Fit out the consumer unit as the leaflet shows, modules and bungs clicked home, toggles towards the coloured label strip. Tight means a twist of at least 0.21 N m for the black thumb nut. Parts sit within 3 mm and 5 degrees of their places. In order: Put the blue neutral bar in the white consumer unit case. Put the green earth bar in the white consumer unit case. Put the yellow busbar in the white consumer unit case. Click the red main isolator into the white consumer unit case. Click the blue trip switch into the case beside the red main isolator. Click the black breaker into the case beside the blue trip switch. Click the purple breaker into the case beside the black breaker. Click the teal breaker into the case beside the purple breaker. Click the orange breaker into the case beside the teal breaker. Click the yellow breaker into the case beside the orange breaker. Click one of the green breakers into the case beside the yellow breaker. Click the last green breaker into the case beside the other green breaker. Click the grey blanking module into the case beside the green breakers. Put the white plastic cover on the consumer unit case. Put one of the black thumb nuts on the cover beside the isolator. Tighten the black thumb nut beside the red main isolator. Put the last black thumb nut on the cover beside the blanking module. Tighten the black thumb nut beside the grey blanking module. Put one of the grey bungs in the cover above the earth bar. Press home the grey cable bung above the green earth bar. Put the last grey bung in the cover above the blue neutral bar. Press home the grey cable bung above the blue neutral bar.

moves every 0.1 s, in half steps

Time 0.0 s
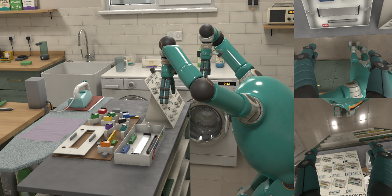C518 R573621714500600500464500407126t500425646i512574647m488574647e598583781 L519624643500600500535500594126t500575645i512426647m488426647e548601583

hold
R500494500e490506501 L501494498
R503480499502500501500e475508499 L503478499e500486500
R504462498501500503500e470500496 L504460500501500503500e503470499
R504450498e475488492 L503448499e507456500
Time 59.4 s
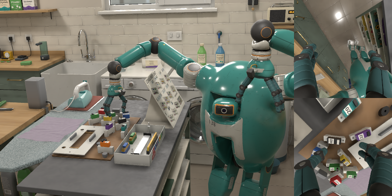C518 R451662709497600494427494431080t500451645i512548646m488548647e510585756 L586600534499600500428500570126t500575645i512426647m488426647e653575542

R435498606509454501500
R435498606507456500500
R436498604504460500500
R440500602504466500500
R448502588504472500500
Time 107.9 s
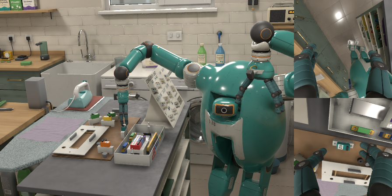C518 R465664683500600500501500400084t500449645i512550646m488550646e498589747 L585601533499600500429500570126t500575645i512426647m488426647e653575542

R499532497t500512500i500487500m500487500
R498538499t500511500m500487500
R498536499t500507500i500488500m500488500
R500530500t500505500i500488500m500488500
R501524498t500511500i500488500m500488500
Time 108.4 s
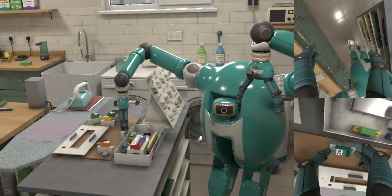C518 R464673682500600500501500400055t500462646i512534646m488534646e496591746 L585601534499600500429500570126t500575645i512426647m488426647e653575542

Rt500512500i500488500m500488500
R500504500t500512500i500495500m500496500
Rt500502500i500495500m500501500
Rt500504499i500498499m500496499
Rt500510497i500493498m500488497
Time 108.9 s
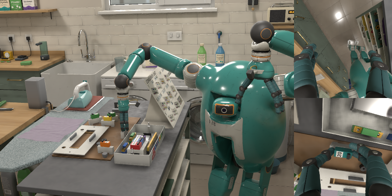C518 R465674682500600500501500400037t500471646i512523646m488528647e496591746 L585601534499600500429500570126t500575645i512426647m488426647e653575542

Rt500518494i500489496m500483495
Rt500519493i500489496m500482495
R500496500t500519494i500491497m500480495
R500484500t500517495m500479494
R500468500i500497500m500477494
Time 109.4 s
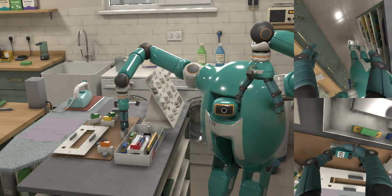C518 R465673682500600500501500400027t500476644i512511642m488530647e496591746 L585601534499600500428500570126t500575645i512426647m488426647e653575542

R500440500t500515495m500476493
R500416500
R500410500500498500500
R500424500
R500446500
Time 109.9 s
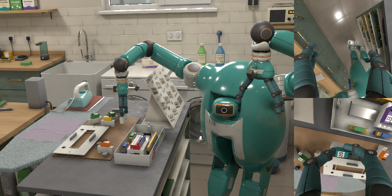C518 R465652682500600500501500400027t500476645i512509642m488530647e500587748 L586601534499600500428500570126t500575645i512426647m488426647e653575542

R500466500
hold
R500496500
hold
hold
B504502500
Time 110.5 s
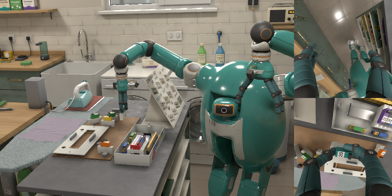C518 R465649682500600500501500400027t500476645i512509642m488530647e500587748 L585601534499600500429500570126t500575645i512426647m488426647e653575542

B515508500
B528516501
B538522501
B540523501
B534519500
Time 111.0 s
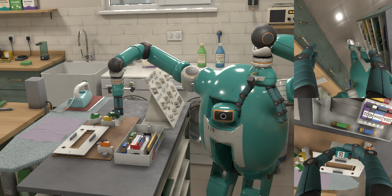C518 R459649662500600501502501400027t500476645i512509642m488530647e495587732 L581602513500600500428500570126t500575645i512426647m488426647e649575526

B520511500
hold
Rt500514496m500475492
hold
hold
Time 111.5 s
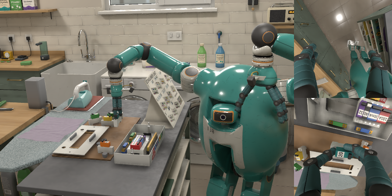C518 R459649661500600500501500400027t500475645i512509642m488529647e494587726 L580600512499600499428500570126t500575645i512426647m488426647e647575521

hold
hold
hold
hold
hold
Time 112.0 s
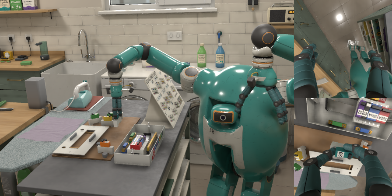C518 R459649660500600500502500400027t500475645i512509642m488529647e494587726 L580601512499600500428500570126t500575645i512426647m488426647e647575521

R498500499
R504500498500496500500
R513502498500486500500
R524502496500470500500
R533504492500450500500
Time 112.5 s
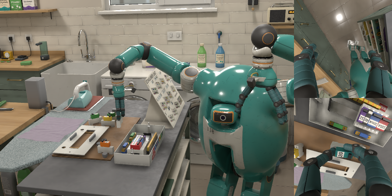C518 R462650659500600500518500402027t500475645i512509642m488529647e494587726 L580601512499600500428500570126t500575645i512426647m488426647e647575520

R540506489500434500500
R541508490500426500500
R540508492500422500500
R538506491498420499500
R538508491498420499500
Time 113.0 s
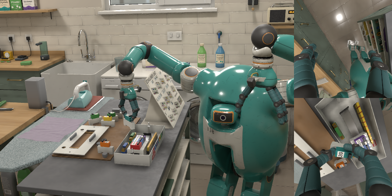C518 R473652657500600500578500437027t500475645i512509642m488529647e496586727 L580601512499600500428500570126t500575645i512426647m488426647e647575520

R538512491500420500500
R540518492500420500500
R544530489498426499500
R544546489498442499500
R536560491500470500500
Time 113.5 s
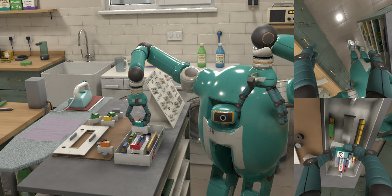C518 R483659654500600500600500493027t500475645i512509642m488529647e495587727 L580601512499600500428500570126t500575645i512426647m488426647e647575520

R524560496
R511546497
R503526499
hold
hold
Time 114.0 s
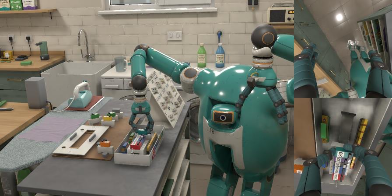C518 R486669654500600500600500496027t500475645i512509642m488529647e492589725 L580601512499600500428500570126t500575645i512426647m488426647e647575520

hold
L500500500
R500500500
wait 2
R499500497
R499502495498500499500
R495504492499500497500
R495506492
R495506490499502497500
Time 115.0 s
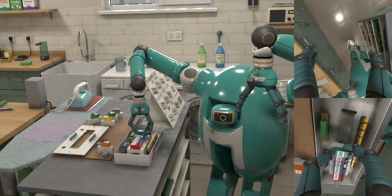C518 R486670652502600500600498496027t500475645i512509642m488529647e490590724 L580601512499600500428500570126t500575645i512426647m488426647e647575520

R496506491
R495506492499500497500
R496506495
R499508497
R500510500
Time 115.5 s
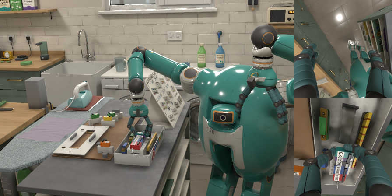C518 R485672650503600500600497496027t500475645i512509642m488529647e488591722 L580601512499600500428500570126t500575645i512426647m488426647e647575520

R500510500
R500512500
R500516500501500503500
R502518501
R502520501501500503500
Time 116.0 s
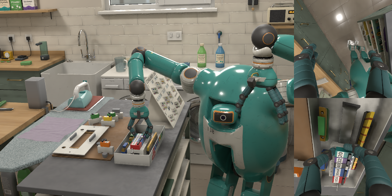C518 R485674650502600499600498496027t500475645i512509642m488529647e488592722 L580601512499600500428500570126t500575645i512426647m488426647e647575520

R500518500501500503500t500517494m500480495
R500522500
R500524500500500500500
R498500499
R500500500
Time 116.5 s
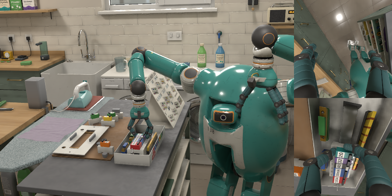C518 R485674650500600499600500496026t500477644i512509642m488531646e488592722 L580601512500600500428500570126t500575645i512426647m488426647e647576520

hold
Ri500499500m500476495 L502498501
hold
hold
R502496501501500498500
